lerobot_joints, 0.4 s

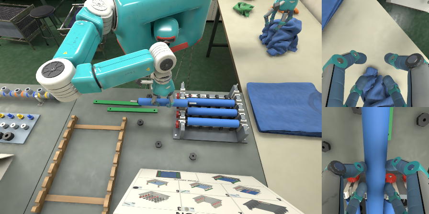R joints 75 54 -65 124 87 -92 -20, 372 -174 889, 1 -1 -100, -24 97 -1, 39, tips 0 -25 122, 28 0 123, 0 27 123, -27 0 123. L joints 82 115 -70 128 -69 87 -90, 305 441 1000, 1 0 -100, -54 -84 0, 42, tips 0 27 123, 27 0 123, 0 -28 123, -27 0 123. Torso joints 381. Base. Camera 721 -347 1417, -51 24 -83, 46 89 -3
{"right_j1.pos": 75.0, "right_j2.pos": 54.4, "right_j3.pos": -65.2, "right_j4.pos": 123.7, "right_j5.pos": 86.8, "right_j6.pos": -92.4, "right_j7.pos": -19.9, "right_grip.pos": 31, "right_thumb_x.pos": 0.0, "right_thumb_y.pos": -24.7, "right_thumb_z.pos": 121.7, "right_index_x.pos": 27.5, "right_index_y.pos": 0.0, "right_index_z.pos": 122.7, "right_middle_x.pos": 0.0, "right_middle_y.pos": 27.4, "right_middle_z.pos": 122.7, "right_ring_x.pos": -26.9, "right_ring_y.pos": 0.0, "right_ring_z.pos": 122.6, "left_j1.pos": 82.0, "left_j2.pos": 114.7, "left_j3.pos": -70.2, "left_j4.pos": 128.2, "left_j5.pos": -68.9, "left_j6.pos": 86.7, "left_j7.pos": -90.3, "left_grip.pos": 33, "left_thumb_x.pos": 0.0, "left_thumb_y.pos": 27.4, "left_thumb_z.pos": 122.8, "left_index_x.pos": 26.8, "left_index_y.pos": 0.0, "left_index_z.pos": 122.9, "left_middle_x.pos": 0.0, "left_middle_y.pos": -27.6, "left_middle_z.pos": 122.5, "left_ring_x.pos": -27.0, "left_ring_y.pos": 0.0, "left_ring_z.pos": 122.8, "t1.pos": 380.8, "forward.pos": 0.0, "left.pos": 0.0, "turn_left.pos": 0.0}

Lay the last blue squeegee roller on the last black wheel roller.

{"right_j1.pos": 83.0, "right_j2.pos": 33.9, "right_j3.pos": -67.1, "right_j4.pos": 108.2, "right_j5.pos": 86.3, "right_j6.pos": -94.9, "right_j7.pos": -13.9, "right_grip.pos": 19, "right_thumb_x.pos": 0.0, "right_thumb_y.pos": -6.1, "right_thumb_z.pos": 112.6, "right_index_x.pos": -3.9, "right_index_y.pos": 0.0, "right_index_z.pos": 106.0, "right_middle_x.pos": 0.0, "right_middle_y.pos": -3.0, "right_middle_z.pos": 106.7, "right_ring_x.pos": 3.0, "right_ring_y.pos": 0.0, "right_ring_z.pos": 106.7, "left_j1.pos": 82.1, "left_j2.pos": 114.8, "left_j3.pos": -70.2, "left_j4.pos": 128.2, "left_j5.pos": -68.9, "left_j6.pos": 86.6, "left_j7.pos": -90.3, "left_grip.pos": 33, "left_thumb_x.pos": 0.0, "left_thumb_y.pos": 27.4, "left_thumb_z.pos": 122.8, "left_index_x.pos": 27.1, "left_index_y.pos": 0.0, "left_index_z.pos": 123.0, "left_middle_x.pos": 0.0, "left_middle_y.pos": -27.4, "left_middle_z.pos": 122.3, "left_ring_x.pos": -27.1, "left_ring_y.pos": 0.0, "left_ring_z.pos": 122.8, "t1.pos": 381.1, "forward.pos": -0.1, "left.pos": 0.0, "turn_left.pos": 0.0}
